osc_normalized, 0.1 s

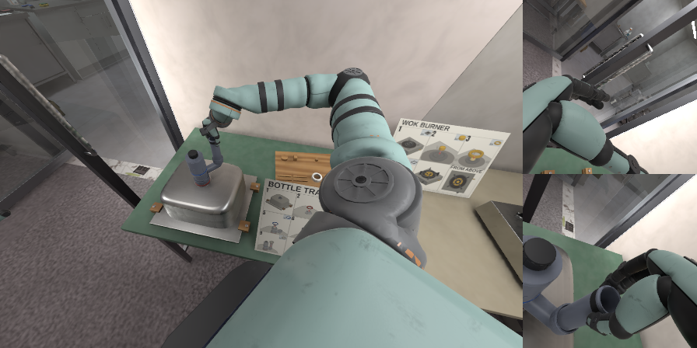R 510 -291 304, 0 2 -100, 100 -10 0, 25, tips 13 20 104, 18 58 105, 4 57 105. L 480 149 432, 43 -90 10, -88 -39 27, 81, tips 13 10 103, 18 -89 104, 3 -89 105. Base. Head -46 49. Camera 72 -57 709, 42 -47 -78, -72 -70 4

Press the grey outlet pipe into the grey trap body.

[-0.002, 0.000, -0.014, 0.000, 0.000, 0.000, 0.78, 0.003, 0.023, -0.013, 0.000, -0.016, -0.009, 0.000, -0.010, -0.003, -0.002, 0.000, 0.001, 0.000, 0.000, 0.000, -1.00, 0.000, 0.000, 0.000, 0.000, 0.000, 0.000, 0.000, 0.000, 0.000, 0.000, 0.000, 0.000, 0.000, 0.000]
